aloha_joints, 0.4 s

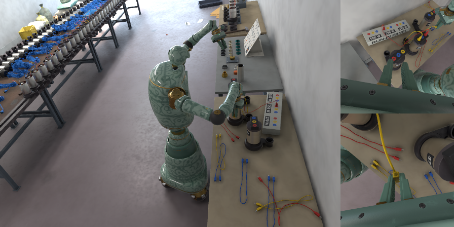R joints 91 44 -82 110 133 -127 55, 440 -210 227, -6 -10 -99, 83 -56 0, 12. L joints 95 77 -50 102 153 -106 10, 450 338 478, 37 -59 -72, -84 -54 1, 19. Torso joints 334. Base. Camera 232 -1660 1428, -13 78 -61, 99 3 -17
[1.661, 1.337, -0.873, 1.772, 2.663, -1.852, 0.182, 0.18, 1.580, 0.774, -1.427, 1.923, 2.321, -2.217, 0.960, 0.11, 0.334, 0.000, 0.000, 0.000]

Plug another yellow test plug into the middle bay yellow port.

[1.663, 1.336, -0.873, 1.771, 2.664, -1.853, 0.184, 0.18, 1.655, 0.709, -1.334, 1.831, 2.351, -2.175, 0.941, 0.00, 0.334, 0.000, 0.000, 0.000]
